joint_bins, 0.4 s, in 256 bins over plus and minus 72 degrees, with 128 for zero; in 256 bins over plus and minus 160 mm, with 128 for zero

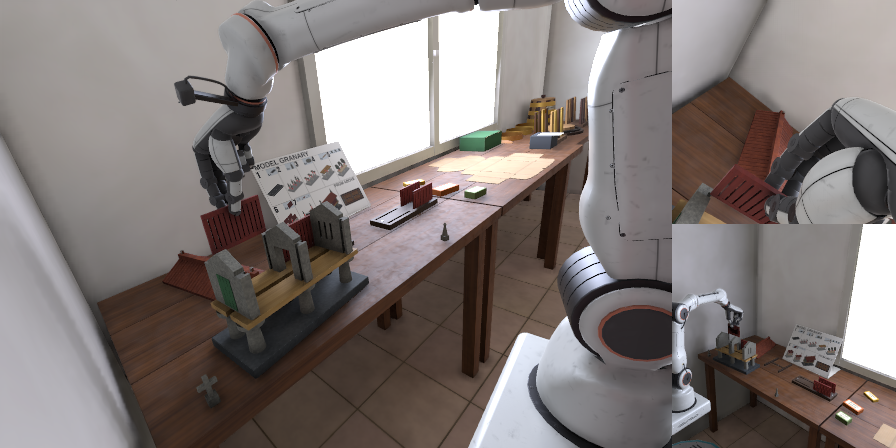R joints -17 1 94 -30 55 11, 644 160 1082, 6 1 -100, 100 -2 6, 0, tips 22 56 176, 33 77 178, 8 77 177, -14 60 80, -31 59 72. Torso joints 387. Base. Camera 87 458 1255, 64 -67 -38, -75 -65 -13

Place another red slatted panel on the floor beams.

128 128 131 130 124 129 0 128 128 128 128 128 128 128 128 128 128 128 128 128 128 128 128 128 128 128
